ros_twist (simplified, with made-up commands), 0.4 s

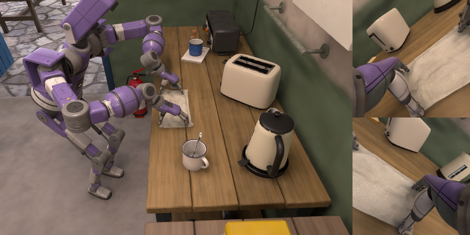R 593 -90 873, 2 1 -100, 94 35 2, 96, tips 15 -14 122, 21 105 124, 4 110 125, -13 107 122. L 509 135 873, 1 0 -100, -96 -29 -1, 75, tips 15 15 122, 15 -106 123, 6 -44 74, -10 -40 66. Camera 905 -933 1691, -25 71 -66, 95 32 -2

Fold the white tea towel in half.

right_twist: {linear: {x: -0.003, y: -0.002, z: -0.001}, angular: {x: 0.00, y: 0.00, z: 0.00}}
right_gripper: {position: 0.096}
right_thumb: {thumb_x: 0.000, thumb_y: 0.003, thumb_z: 0.002}
right_index: {index_x: 0.000, index_y: 0.000, index_z: 0.000}
right_middle: {middle_x: 0.000, middle_y: -0.011, middle_z: 0.001}
right_ring: {ring_x: 0.000, ring_y: 0.000, ring_z: 0.000}
left_twist: {linear: {x: -0.004, y: -0.001, z: -0.002}, angular: {x: 0.00, y: 0.00, z: 0.00}}
left_gripper: {position: 0.072}
left_thumb: {thumb_x: 0.000, thumb_y: -0.003, thumb_z: 0.000}
left_index: {index_x: 0.000, index_y: 0.000, index_z: 0.000}
left_middle: {middle_x: 0.000, middle_y: 0.000, middle_z: 0.000}
left_ring: {ring_x: 0.000, ring_y: 0.000, ring_z: 0.000}
